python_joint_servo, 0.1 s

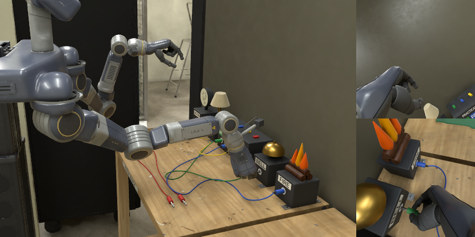R joints -33 64 45 44 -43 -73 102, 706 -28 45, 41 56 -71, 13 -81 -57, 2, tips 15 35 124, 16 59 126, 6 44 64, -10 42 57, -21 41 52. L joints 60 59 -28 123 45 -79 16, 501 320 387, 72 0 -70, -70 1 -72, 14, tips 15 -26 125, 15 -68 126, 6 -43 74, -10 -40 66, -21 -39 60. Torso joints 576. Base. Camera 186 -1174 676, 20 92 -33, 98 -21 2
right.servo_j([-0.575, 1.112, 0.787, 0.767, -0.759, -1.271, 1.785])
right.gripper.move(0.002)
right.move_thumb(0.015, 0.035, 0.124)
right.move_index(0.016, 0.059, 0.126)
right.move_middle(0.006, 0.044, 0.064)
right.move_ring(-0.010, 0.042, 0.057)
right.move_little(-0.021, 0.041, 0.052)
left.servo_j([1.049, 1.024, -0.490, 2.151, 0.777, -1.383, 0.271])
left.gripper.move(0.014)
left.move_thumb(0.015, -0.026, 0.125)
left.move_index(0.015, -0.068, 0.126)
left.move_middle(0.006, -0.043, 0.074)
left.move_ring(-0.010, -0.040, 0.066)
left.move_little(-0.021, -0.039, 0.060)
torso.move(0.576)
base.move(0.000, 0.000, 0.000)

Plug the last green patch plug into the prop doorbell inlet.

right.servo_j([-0.565, 1.123, 0.783, 0.742, -0.763, -1.263, 1.794])
right.gripper.move(0.000)
right.move_thumb(0.017, 0.047, 0.120)
right.move_index(0.018, 0.046, 0.121)
right.move_middle(0.006, 0.045, 0.063)
right.move_ring(-0.010, 0.043, 0.056)
left.servo_j([1.048, 1.023, -0.491, 2.150, 0.776, -1.381, 0.271])
left.move_index(0.015, -0.068, 0.125)
left.move_middle(0.006, -0.043, 0.075)
left.move_little(-0.021, -0.039, 0.059)
